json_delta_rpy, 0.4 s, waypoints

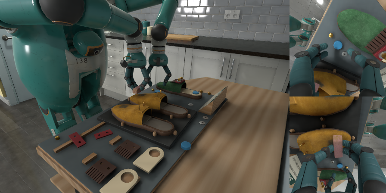R 343 73 900, 8 2 -100, -100 -4 -8, 16, tips 0 -16 144, 12 17 145, -12 17 145. L 338 232 867, -1 -1 -100, 86 51 -1, 50, tips 0 34 145, 12 -33 146, -12 -33 146. Base. Camera 778 -489 1192, -53 73 -43, 81 58 0

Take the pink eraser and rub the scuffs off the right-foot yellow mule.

{"right": {"position": {"x": 2.1, "y": 4.6, "z": -14.2}, "rotation": {"roll": 0.2, "pitch": -0.2, "yaw": 0.1}, "grip": 0.01, "thumb": {"thumb_x": 0.0, "thumb_y": 21.5, "thumb_z": -10.8}, "index": {"index_x": 0.0, "index_y": -18.4, "index_z": -7.1}, "middle": {"middle_x": 0.0, "middle_y": -18.4, "middle_z": -7.1}}, "left": {"position": {"x": 0.0, "y": 0.0, "z": -0.1}, "grip": 0.40, "thumb": {"thumb_x": 0.0, "thumb_y": 0.1, "thumb_z": 0.0}, "index": {"index_x": 0.0, "index_y": -0.2, "index_z": 0.0}, "middle": {"middle_x": 0.0, "middle_y": -0.2, "middle_z": 0.0}}, "base": {"forward": -0.1, "left": 0.0, "turn_left": 0.0}}
